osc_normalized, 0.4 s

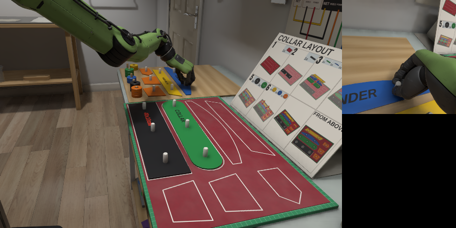R 480 -646 30, 31 -14 -94, -40 -92 0, 4, tips 15 36 125, 24 54 125, 7 57 125, -10 40 65. Base. Camera -542 -496 397, 89 -8 -45, -7 -100 3

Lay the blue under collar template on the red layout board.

[-0.003, 0.001, 0.075, -0.019, -0.002, -0.028, 1.00, 0.001, 0.019, -0.006, 0.000, -0.017, -0.004, -0.007, -0.009, -0.003, 0.000, 0.000, -0.015, 0.000, 0.000, 0.000]
